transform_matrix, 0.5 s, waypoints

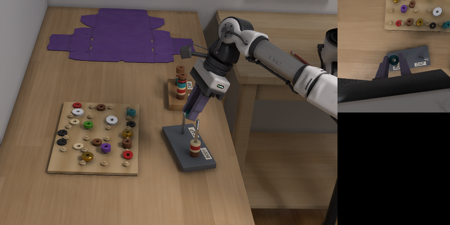R 618 172 152, 38 17 -91, 42 -91 0, 25. Base. Camera 570 1344 866, 7 -85 -52, -99 -12 6
matrix: 0.824 0.420 0.380 0.618 0.383 -0.908 0.171 0.172 0.417 0.005 -0.909 0.152; gripper: 0.025
base: 0.000 0.000 0.000

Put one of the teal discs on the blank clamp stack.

matrix: 0.824 0.420 0.380 0.598 0.384 -0.908 0.171 0.162 0.417 0.005 -0.909 0.139; gripper: 0.019
